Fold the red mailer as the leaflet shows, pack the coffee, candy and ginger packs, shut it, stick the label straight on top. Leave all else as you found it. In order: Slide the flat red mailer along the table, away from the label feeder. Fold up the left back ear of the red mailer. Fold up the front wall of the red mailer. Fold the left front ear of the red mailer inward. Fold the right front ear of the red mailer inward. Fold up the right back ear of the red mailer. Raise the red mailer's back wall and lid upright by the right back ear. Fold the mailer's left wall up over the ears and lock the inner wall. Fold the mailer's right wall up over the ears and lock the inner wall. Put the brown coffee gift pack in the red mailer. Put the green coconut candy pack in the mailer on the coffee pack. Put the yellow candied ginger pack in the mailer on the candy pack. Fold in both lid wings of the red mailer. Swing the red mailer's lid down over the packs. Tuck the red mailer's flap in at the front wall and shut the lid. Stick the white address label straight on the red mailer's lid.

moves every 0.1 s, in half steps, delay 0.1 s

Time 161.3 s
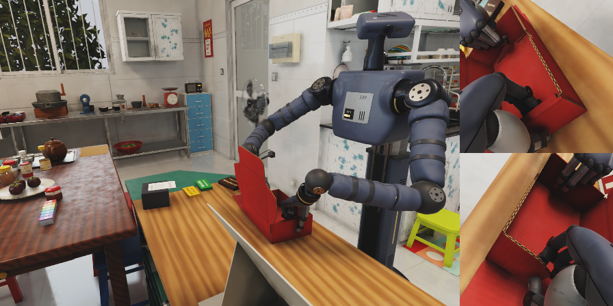C517 R532630513504600502531501405000t518535606i519553608m507545563r490543556l478542551e546574608 L554627460493599492534495406011t514468624i523442624m506442624r490456555l478458551e639591435

R499496498t499490501i498512500m500500506l500499503 L503494501t501505500i500494501m500493501r500501502l500501503
R500492500t499497500i499505499m500500506r500499506l501499505 L500486500t501505500i500495501m500494501r500503506
R499472503499500503500t499495500i499507499m500498507r500499505 L498468501t500505501i500493501m500493501r500504506l501502506
R499452503r500499505l500500503 L500452500501500497500i500494501m500495501r500502506l500501504
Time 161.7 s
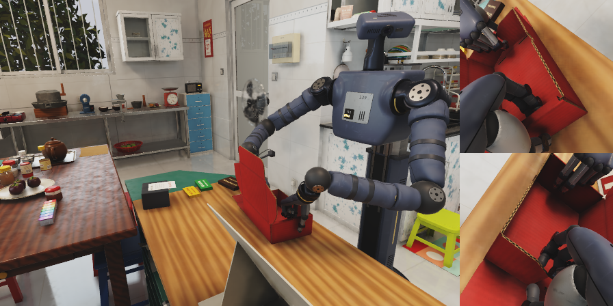C517 R532629513504600502531501405014t517526607i517565608m507545569r490541561l478540556e546573608 L554625461494599492534495406022t515473624i523436625m506435625r490459559l478459553e639590435

R498444501497500503500t499496500i499506500m500499504r500500502l500500502 L500446500t500504500i500493500m500494500r500500504
R497446503497500503500t500497500r500500502 L499450498501500497500i500496500r500499503l500500502
R488456515495506504500t499495500i499506500 L499456498503500497500t500505500i500495500m500494500r500500502
R479468531489510504500t500496500l501500501 L499464498505500496500m500497500r500500502l501500502
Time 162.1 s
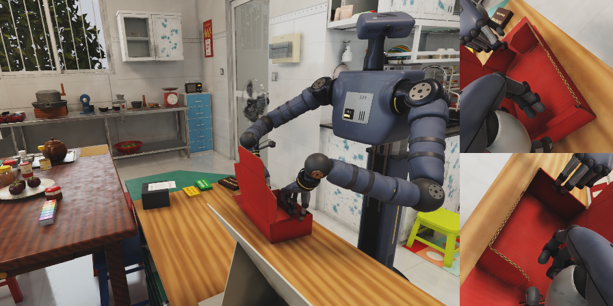C517 R531617514501600500531500405020t517523606i517571608m507544574r490540565l478540558e544569610 L554614460495600493534495406033t515477624i523429625m506429625r490459564l478460557e636587433

R464480560485514505500t499495500i499505500 L499470496505500496500t500506500i500494500m500495500
R454488583484518504500l500499501 L498474494505500496500t501503500i500496500
R454504591485520499500t499496501i499504501l500499501 L496478495507500495500t501506500i500494500m500494500r500500501l500500501
R460526589488520496500t499496502i499503502 L497484497507498495500t500503500i500497500m500497500
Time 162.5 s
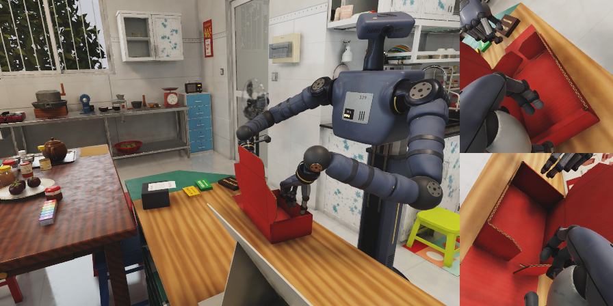C517 R522613527497599489520490402028t516517606i516577608m506544574r490540566l479539559e549565624 L554608460498600497534498406044t515483624i523423625m506424625r490459565l479460559e633585432

R466552581493520492500t499496503i499503503 L499490503504492499500t500506500i500495500m500494500
R473570567494518489500t500501500i500499499 L500494511499486503500t500503500m500497500
R484580544495512493500e519514510 L499498522495482504500t500506500i500494500m500494500
R491578522t501502498 L497500533493482505500t500503500i500497500m500497500
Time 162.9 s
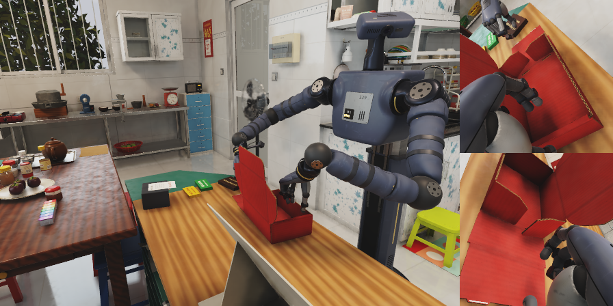C517 R516625543501599483505483402032t515515608i516579609m506544574r490540566l479539560e557563635 L553606461498600498541499409054t515488624i523418625m506418625r490460566l479461559e633585432

R496548508 L495500540495482504500t500506500i500494500m500494500
L494504543494480502500t500503500i500497500m500497500
R502500499 L489524546497484499500t500506500i500494500m500494500
R502500499 L482548549501488497500t500504500i500497500m500497500
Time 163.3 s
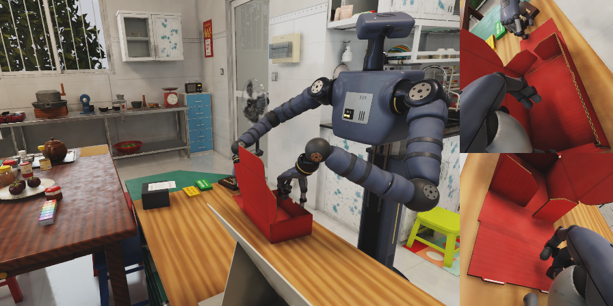C517 R515634545501598483504483402030t516516607i516578608m506544574r490540566l479539560e558567635 L552606469497600493553496416065t515493624i523413626m506413625r490460566l479461559e634588435

L482566543501492497500t500507500i500494500m500494500
L486574531501492496500t500504500i500497500m500497500
L488568515502494495500t500506500i500494500m500494500
L494558507
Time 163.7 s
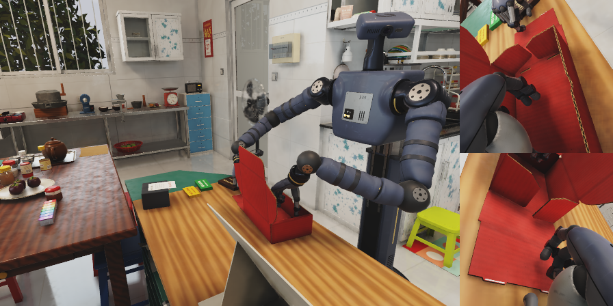C517 R515634545501599483504483402030t516516607i516578608m506544574r490540566l479539560e558567635 L548621478501600494559495419077t515499624i523407626m507407625r490460566l479461559e633593442

L497550499501500497500t500505500i500495500m500495500
L499544498
L503536497
L504528494
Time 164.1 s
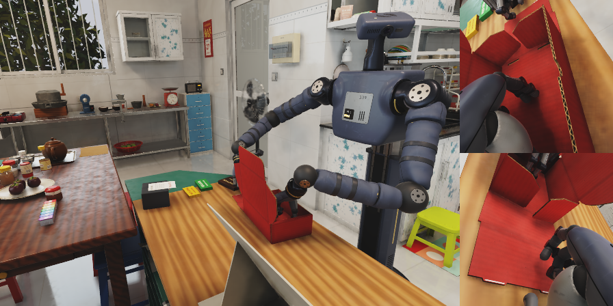C517 R515634545501599483504483402030t516516607i516578608m506544574r490540566l479539560e558567634 L548631478503600496559495419088t515505624i523401626m507402625r490460566l479461559e634595444

L506518493
L504516494499500496500
Lm499500502
L503514497
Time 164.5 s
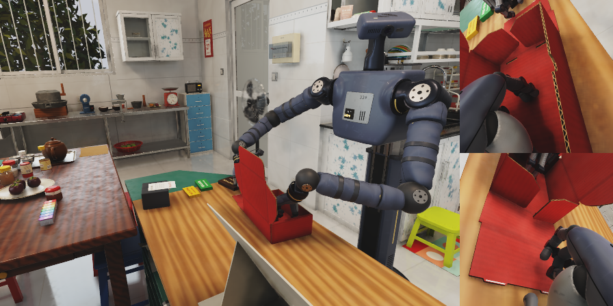C517 R515634545501599483504483402030t516516607i516578608m506544574r490540566l479539560e558567634 L548632477501600497559497419089t515505624i523401625m507401624r490460566l479461559e635595444

R497498492t500501500i500499500 Li500501500
R492488456496502506500t500503499i500497499m500500499r500500499l500500499 Lm499500502
R491478418491504512500t500502500i500497500m499500500r500500501l501500500
R499474403488506515500t500503499i500497499r499500500 Lm500500502
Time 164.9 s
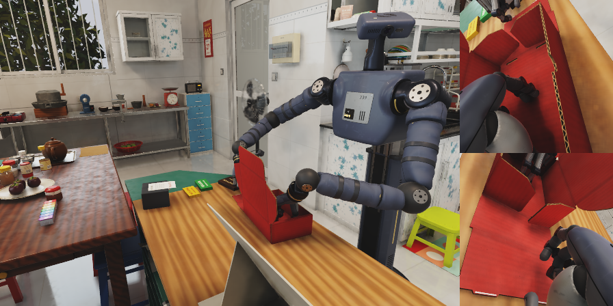C517 R515632539498598481504481402027t516518606i516576607m506544574r490540565l478539559e557568633 L548632477501600497559497419088t515505624i523402625m506401624r490460566l479461559e635595444

R507474408487506516500t501506499i501494499m500500497r500500498l500501498
R524480421485508516500t500501500i500499500m501500500r500500499l500501500
R539490432480512516500t501505499i501495499m501500499r500500499l500500499 Lm499501502
R541498436478518515500t500500501i500499501m500500502r500500502l500499501
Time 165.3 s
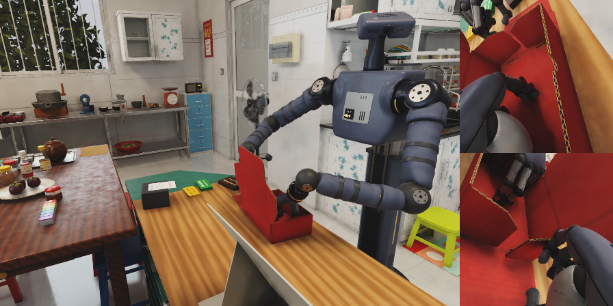C517 R518627520485595471501471404021t516521606i517572607m506544573r490540565l479540559e555572626 L548632477501600498559498419088t515505624i523402625m507401625r490460566l479461559e635595444

R527500435477522513500t500501500i500497500m500500501r500500501
R511502436478524510500t501506499i501493498m500500498r500500498l500500498 Lm499500502
R495506444480526509500t501511497i502489496m500500497l501501497
R480508452482528509500t500500501i499503501m500500501r500500501l501500501
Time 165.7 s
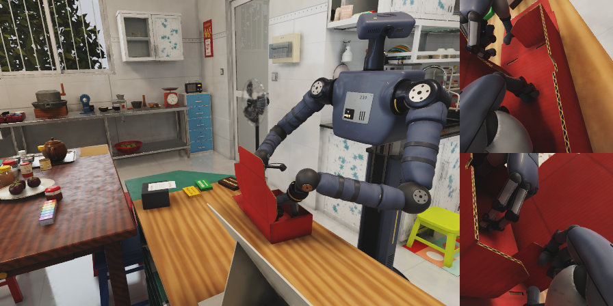C517 R522626506472587459489455411014t517526605i518566606m507544573r490540564l478539558e564584621 L548632477501600498559498419088t515505624i523402625m506402625r490460566l479461559e635595444

R472510459484526508500i499508503m500500502r500500502l500500502
R480508475491516505500t500494502i498511504l500500502
R494504496498504501500t500496500i499508502l500500501
R511500526508488497500t500498500
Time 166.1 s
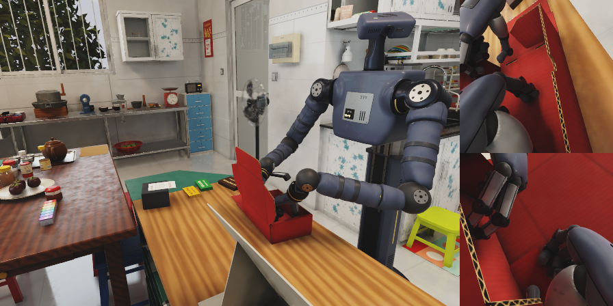C517 R519627499462581456479446419018t517524607i517571608m507544574r490540566l479539559e577598610 L548632477501600498559498419089t515505624i523402625m506401626r490460566l479461559e635595444

R523496551515476495500t500498500i499505501 Lm500501501
R516496560519472489500i500502500 Lm500501501
R498498558522472485500t499497500i499502500
R483498557524474485500i500501499
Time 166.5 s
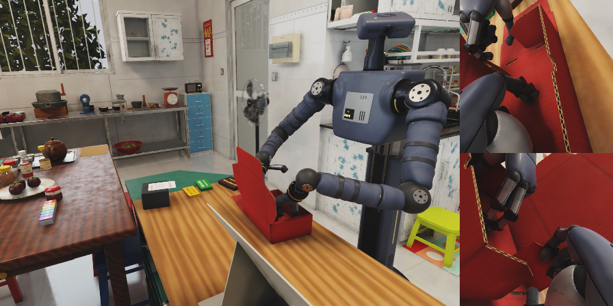C517 R522626509473587460490456411023t517522606i516576609m507544574r490540566l479539559e566586622 L548632477501600497559498419088t515505624i523402625m506401625r490460566l479461559e635595444

R476498562524478485500t499497500i499502499 Lm501501501
R475500573522482484500t500498500i500499499
R479502582520486484500t500497500i500500499
R486506590517488483500i500499500
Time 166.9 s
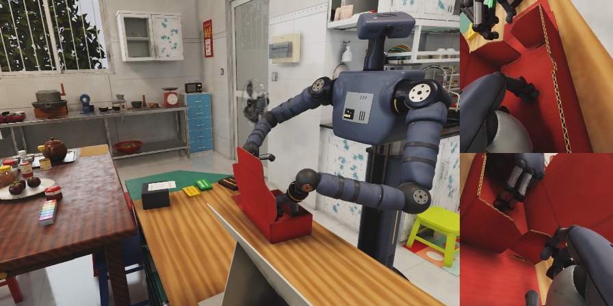C517 R518627524488595472500472404027t516519606i516577608m507544574r490540566l479539559e553567628 L548632477501600498559498419089t515505624i523402625m506401625r490460566l479461559e635595444

R489514593515490484500t500497500i500501500
R488530579512494487500
R487540558509496490500
R492530531
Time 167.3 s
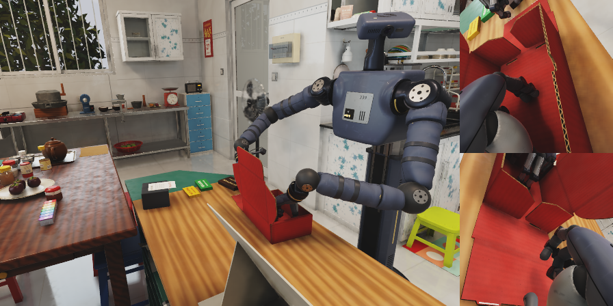C517 R516631542499598481503481402030t516516607i516578608m507544574r490540566l479539559e555562635 L548632477501600497559498419088t515505624i523402625m506401625r490460566l479461559e635595444

R495512510
hold
hold
R497512497 Lm500502502
